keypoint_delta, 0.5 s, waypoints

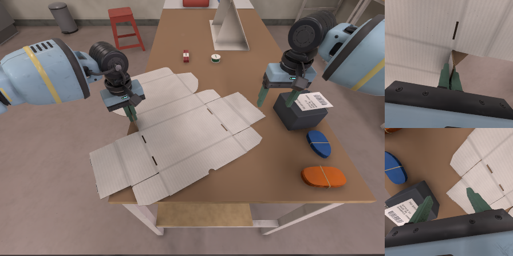R 255 372 396, -1 100 1, -100 -1 0, 80. L -203 438 394, 0 100 1, -87 1 -50, 2. Base. Head 0 52. Camera 484, 0 78 62, 100 0 0

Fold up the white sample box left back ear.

R500500500 L550499525503500509500500492 B500500500 E500500
